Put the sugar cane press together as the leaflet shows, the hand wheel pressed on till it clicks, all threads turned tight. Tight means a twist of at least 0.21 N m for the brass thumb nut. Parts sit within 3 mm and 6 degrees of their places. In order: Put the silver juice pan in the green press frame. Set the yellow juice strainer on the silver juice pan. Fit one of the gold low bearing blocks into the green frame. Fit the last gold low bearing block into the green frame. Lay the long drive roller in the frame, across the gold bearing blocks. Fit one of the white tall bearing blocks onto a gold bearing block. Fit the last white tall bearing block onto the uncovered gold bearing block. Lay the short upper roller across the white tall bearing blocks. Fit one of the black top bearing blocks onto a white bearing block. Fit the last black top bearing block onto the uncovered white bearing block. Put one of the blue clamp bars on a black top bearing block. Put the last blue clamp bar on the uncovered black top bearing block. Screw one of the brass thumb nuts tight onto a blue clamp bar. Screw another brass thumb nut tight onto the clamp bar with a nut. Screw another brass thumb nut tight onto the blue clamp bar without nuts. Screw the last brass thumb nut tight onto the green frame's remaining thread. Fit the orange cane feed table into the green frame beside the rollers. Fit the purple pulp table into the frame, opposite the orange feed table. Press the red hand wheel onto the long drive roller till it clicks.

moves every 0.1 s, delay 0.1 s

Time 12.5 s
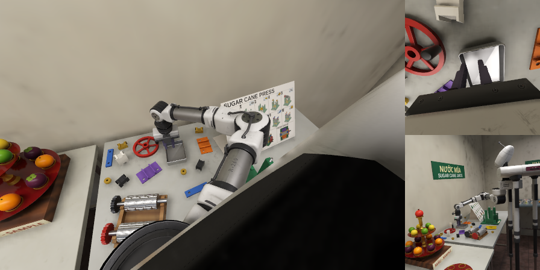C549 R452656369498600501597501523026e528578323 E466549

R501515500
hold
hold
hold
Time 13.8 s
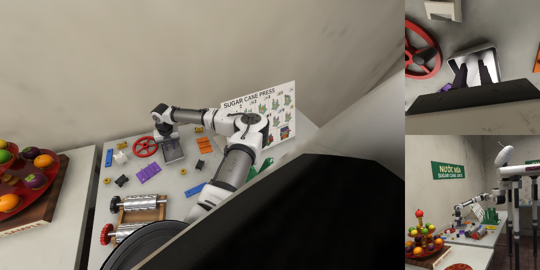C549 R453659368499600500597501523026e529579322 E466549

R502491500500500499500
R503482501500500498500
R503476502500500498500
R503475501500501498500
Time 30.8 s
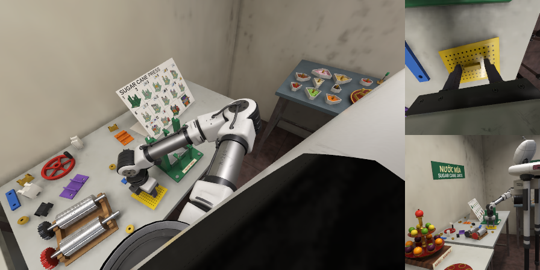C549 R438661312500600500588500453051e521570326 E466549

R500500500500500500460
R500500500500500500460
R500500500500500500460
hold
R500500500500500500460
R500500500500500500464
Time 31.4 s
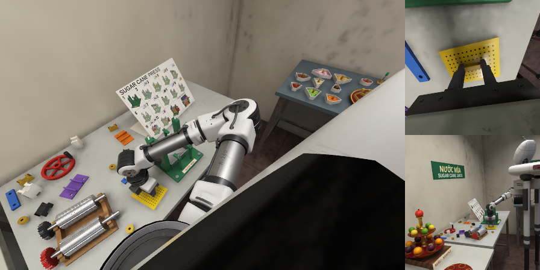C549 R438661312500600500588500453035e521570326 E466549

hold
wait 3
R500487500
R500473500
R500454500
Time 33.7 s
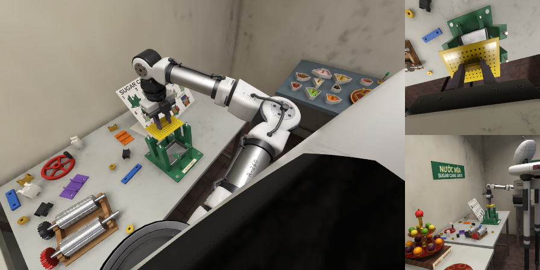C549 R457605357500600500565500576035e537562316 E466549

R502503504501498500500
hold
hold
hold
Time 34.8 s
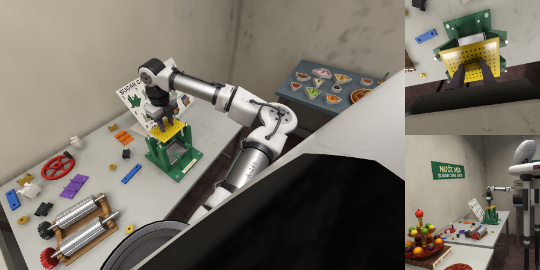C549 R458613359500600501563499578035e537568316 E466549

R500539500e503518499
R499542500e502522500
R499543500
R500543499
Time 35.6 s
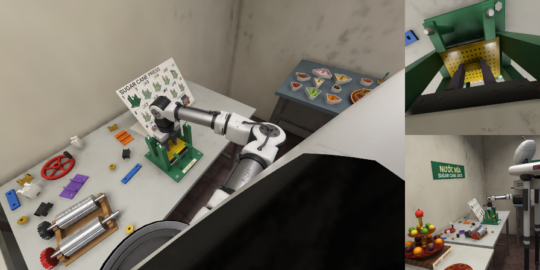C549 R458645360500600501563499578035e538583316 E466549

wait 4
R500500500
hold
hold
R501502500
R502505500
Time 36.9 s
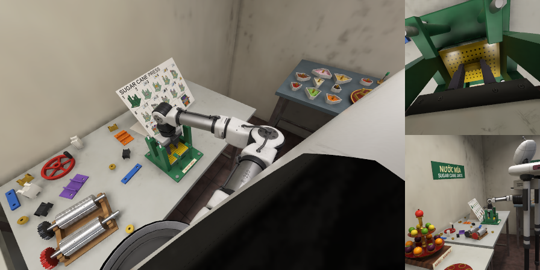C549 R458651360499600501563499578035e538586315 E466549

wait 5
R500500500500500500510
R500500500500500500509
hold
hold
hold
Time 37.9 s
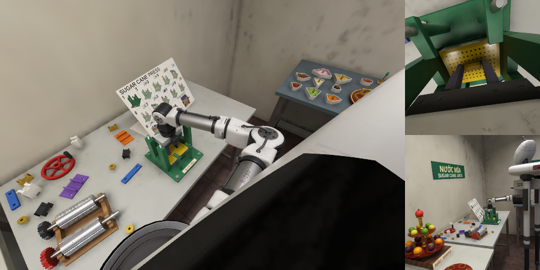C549 R458651360499600502563499578045e538586315 E466549

hold
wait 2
R500490500
R500477501
R500460501e503479500
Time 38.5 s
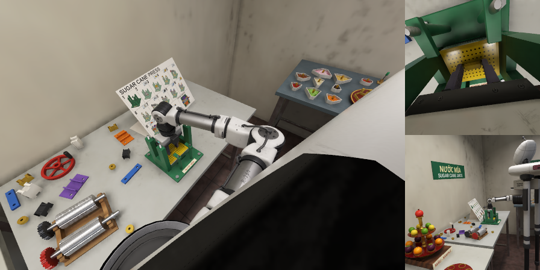C549 R458648360499600502563499578044e538586315 E466549

R500449500e501474501
R500442500
R500442500
R500444501e497470501
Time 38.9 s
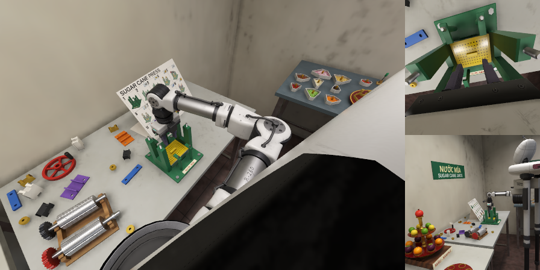C549 R458629360499600502563499578044e538578316 E466549

R500449501e497471500
R500461500e498478499
R500475500
R500489500
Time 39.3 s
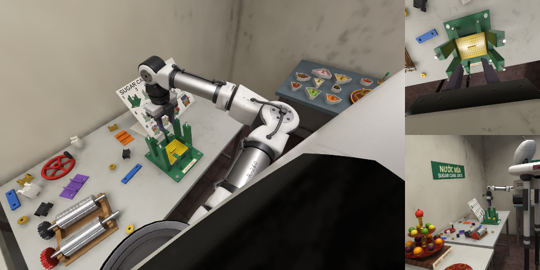C549 R458609360499600502563499578044e537566316 E466549

hold
R500500500
hold
B501499501
B504497507
B510493518
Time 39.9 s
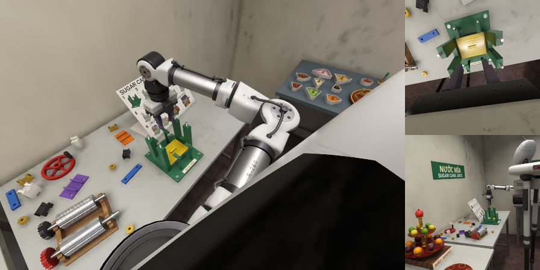C549 R458607360499600502563499578044e537564316 E466549

B517488532
B524483545
B530479556
B536476564
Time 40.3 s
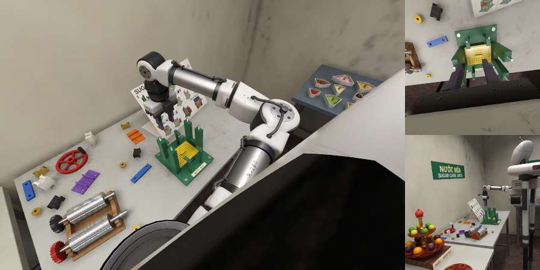C549 R458607360499600502563499578044e539564314 E466549

B540473571
B542472576
B543472578
B543472577
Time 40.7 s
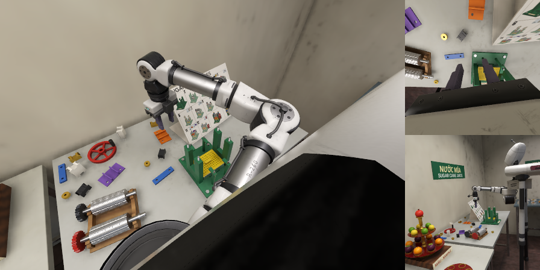C549 R458608360499600501563499578044e540564312 E466549

B541473574
B537475568
B532478560
B527482550
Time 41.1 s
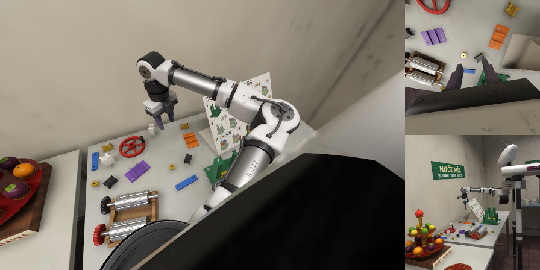C549 R458608360500600501563499578044e539564313 E466549

B521486538
B513491525
B506496511
hold
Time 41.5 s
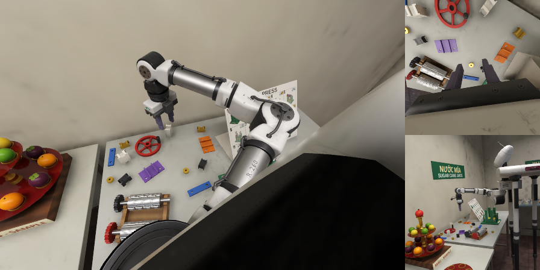C549 R458608359500600501563499578044e538564315 E466549

hold
hold
hold
hold
R506507508500497497500
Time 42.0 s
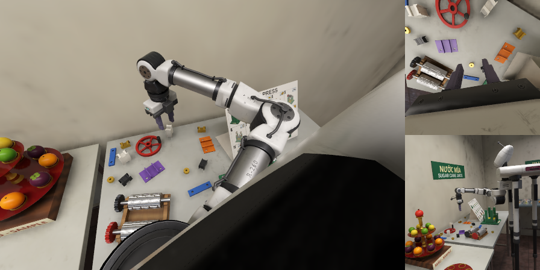C549 R458607360500600501563499578044e537564316 E466549

R513516518501494494500
R522528531501488488500
R528535539500482482500e482500512
R533539545498477477500e474498516
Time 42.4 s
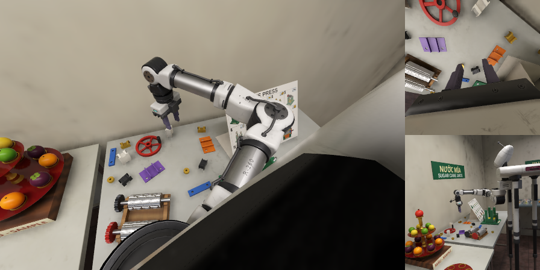C549 R465615369511599503553492585044e535566317 E466549

R535538547497474474500e468497518
R535538547495474472500
R534537546493475472500
R532535544492479475500
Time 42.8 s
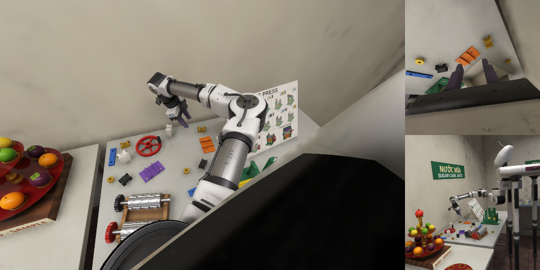C549 R479631387544589506516486598044e523565325 E466549

R528532540493483480500
R521524531495489486500
R514517520497493491500e481508506
R507508511e490502503
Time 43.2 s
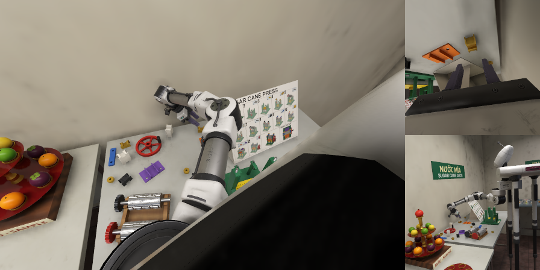C549 R489643401564576509493495600044e510572330 E466549

Re497500501
hold
hold
hold
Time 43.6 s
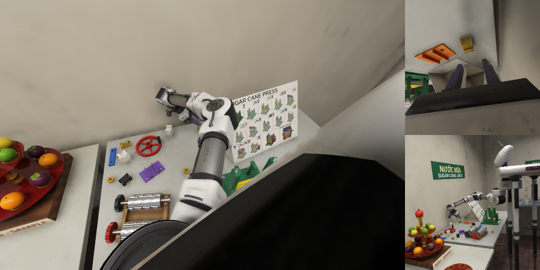C549 R490644403565575510491495599044e507573331 E466549

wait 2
R498512499
R497524498
R497532498
R499531500
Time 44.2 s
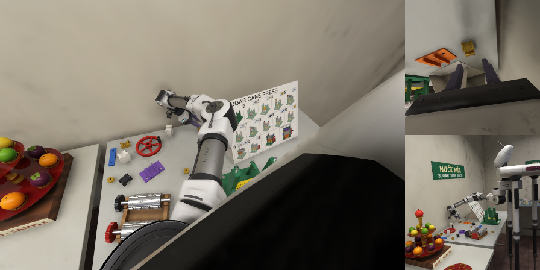C549 R490649403565575510491495599044e506576331 E466549

R500526500
R500519500
R500509500
hold
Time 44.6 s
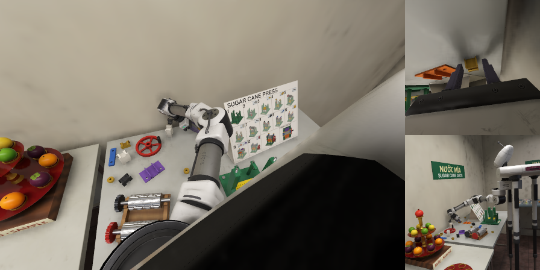C549 R490659403565575510491495599044e504583332 E466549

hold
R500500500500500500460
R500500500500500500460
R500500500500500500460
hold
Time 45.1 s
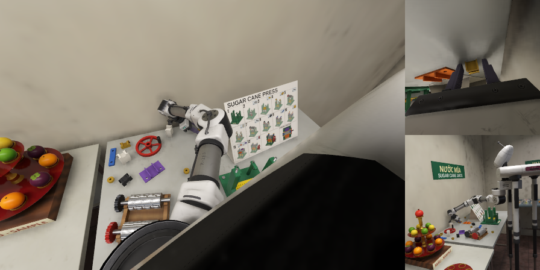C549 R489660403565575510491495599036e504583332 E466549

R500499500500500500471
R500500500
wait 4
R500489500
R500476500e506484499
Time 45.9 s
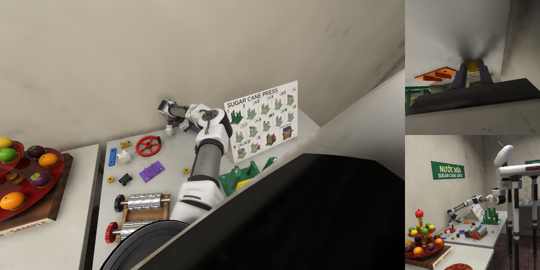C549 R489660403565575510491495599027e504583332 E466549

R501457501e509472499
R500445500e509465497
R500439500500500500500e509464496
R500438500e506465496
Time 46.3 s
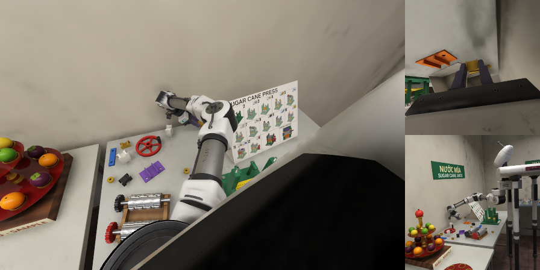C549 R490645403565575510491495599027e507574331 E466549

R501438500
R501437500
R500438500
R500438500e498468493
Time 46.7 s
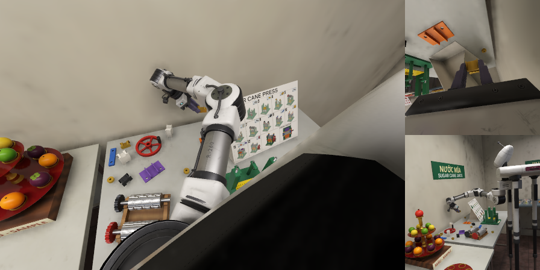C549 R490620403565575510491494599027e510560329 E466549

R500441500e495469493
R500446500e494472493
R500459500
R500473501
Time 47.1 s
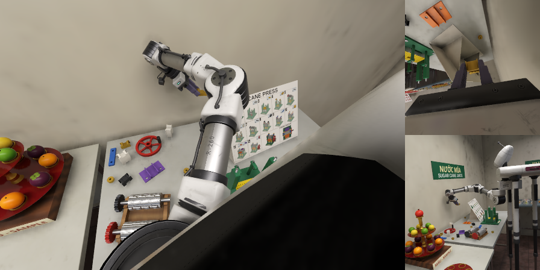C549 R490596402565575510490495599027e509548326 E466549

R500488500
R500495500
R500499500500500500500
hold
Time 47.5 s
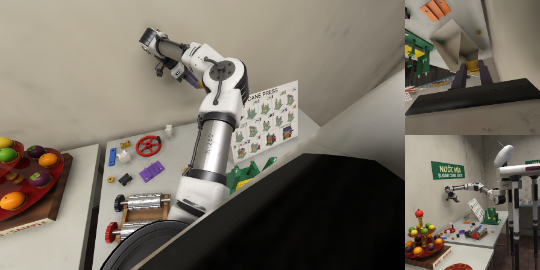C549 R490589402565575510490495599027e508545325 E466549

B499500499
B494500493
B485500482
B474500468
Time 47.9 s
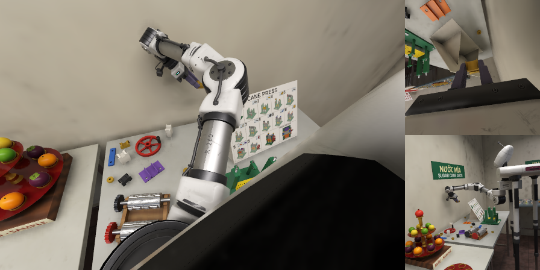C549 R490589402565575510490495599027e508545325 E466549

B464500454
B455501443
B448501434
B442501428
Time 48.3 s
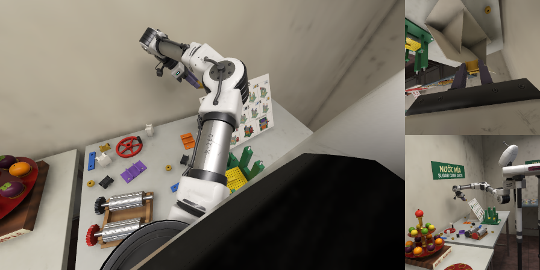C549 R490589402565575510491495599027e508545325 E466549

B439502424
B438502423
B439502424
B443502428
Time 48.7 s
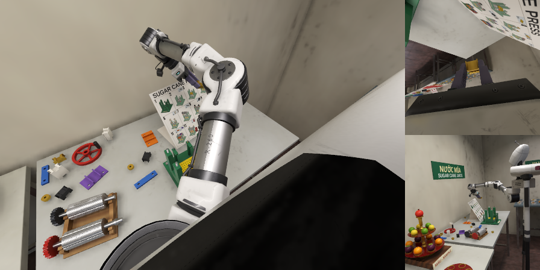C549 R490589402565576510491495599027e507545325 E466549

B448502434
B455501443
B464500454
B474500467
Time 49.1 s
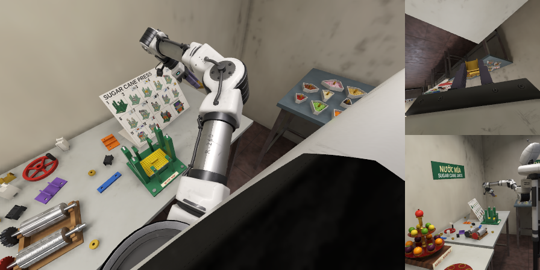C549 R490589403565576510491495599027e507545326 E466549

B485500480
hold
hold
hold
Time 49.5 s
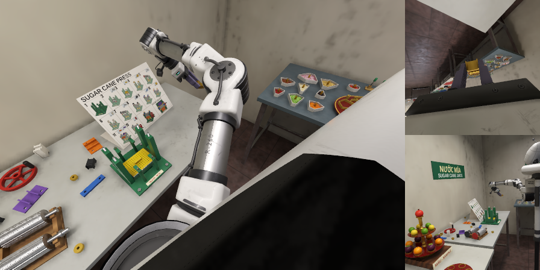C549 R490589403565576510490494599027e507545326 E466549

hold
hold
hold
hold
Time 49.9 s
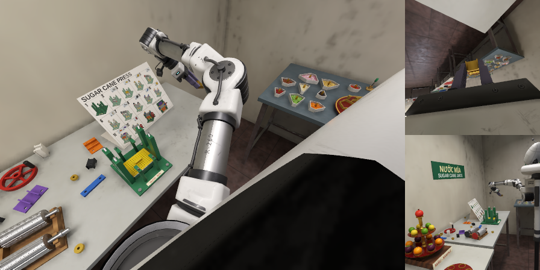C549 R490589403565575510491495599027e507545325 E466549

R493502494500494500500
R486506487500486500500
R475510479499473500500
R467513474498461500500e533488482
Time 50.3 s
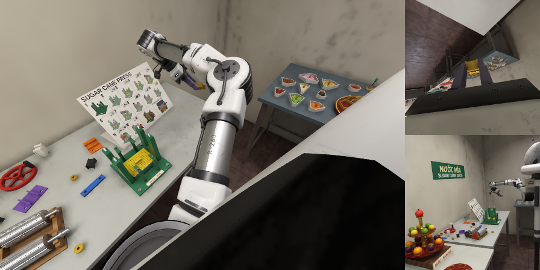C549 R487590400564575516482494598027e511544324 E466549

R462515471498451500500e541496480
R461514470498446500500e546509480
R461515471498444500500e550528482
R461513472499444499500e547531481
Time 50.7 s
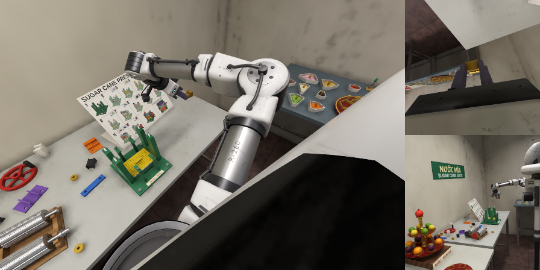C549 R472596389543576550427497568027e526543316 E466549

R461513471499444499500e543527478
R460513468499444499500e539523476
R459514465499443500500e533525477
R458514463500445500500e527525481
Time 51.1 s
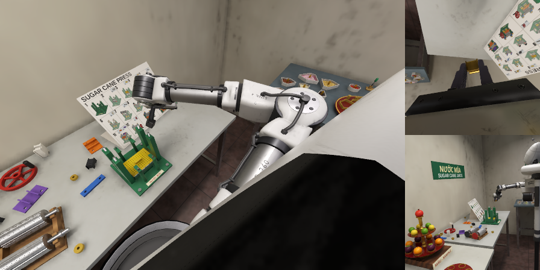C549 R456601377497576565400499496027e543554308 E466549

R460513463501451500500e518519487
R464512465500460500500e508508494
R474510474500473500500e502503499
R483507483500484501500e499502501
